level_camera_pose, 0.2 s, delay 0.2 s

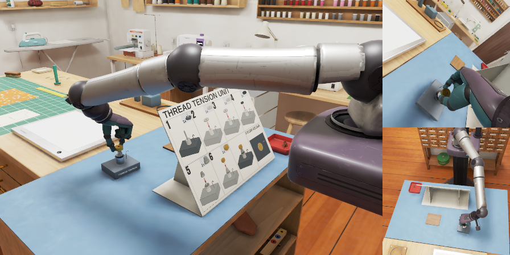R -243 455 921, -1 100 1, 57 -1 82, 9, tips 17 29 124, 16 61 126, 7 45 62, -10 43 56, -22 41 51. Base. Camera 546, 0 39 92, 100 1 0
R439614480499600501557499582009t500500500i500500500m500500500r500500500l500500500 B500500500

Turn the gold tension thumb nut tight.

R440613479500600500548500588017t500492500i500509500m500500501r500500501l500500501
